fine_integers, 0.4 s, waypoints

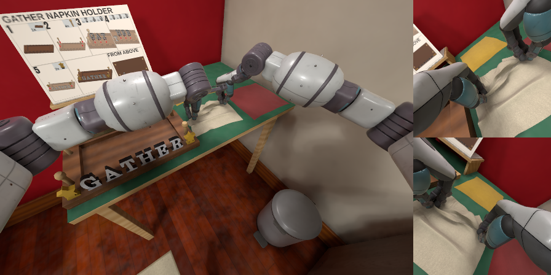R 841 -243 34, 0 0 -100, 91 42 0, 0, tips 21 52 151, 30 66 154, 6 63 154. L 780 -80 20, 0 0 -100, -99 -16 0, 0, tips 23 -54 153, 31 -72 155, 6 -65 152. Base. Camera 256 -18 459, 65 -15 -75, -23 -97 0
84084,-24318,3406,-16867,-26442,-12,0,2067,5244,15122,3041,6601,15445,556,6258,15394,78013,-7969,2039,23961,-20293,8,0,2294,-5389,15288,3114,-7197,15460,597,-6543,15221,0,0,0

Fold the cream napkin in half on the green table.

84132,-24310,3371,-16864,-26437,-9,15,2063,5667,14969,3031,6292,15282,606,6074,15331,77986,-7963,2350,23947,-20288,-23,33,2496,-8188,13989,2902,-5372,14727,664,-6146,15006,-3,9,2
